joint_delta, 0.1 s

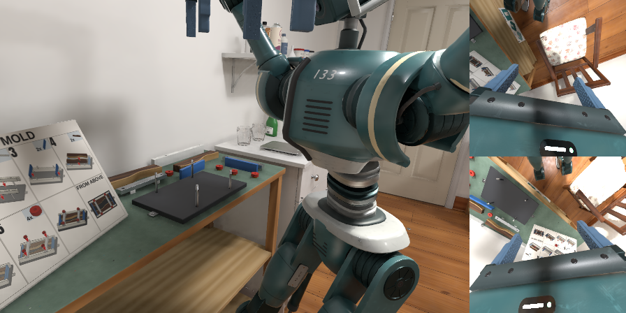R joints 155 25 -112 90 -33 102 -121, 338 -101 1335, 0 0 -100, 0 100 0, 110. L joints -11 136 47 101 -38 103 -138, 333 252 1308, 0 0 -100, 0 100 0, 110. Torso joints 432. Base. Camera 488 573 1262, -33 -90 -28, -94 33 4

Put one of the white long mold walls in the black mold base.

R501501500501500499501500 L501500500500500501500500 B509497524
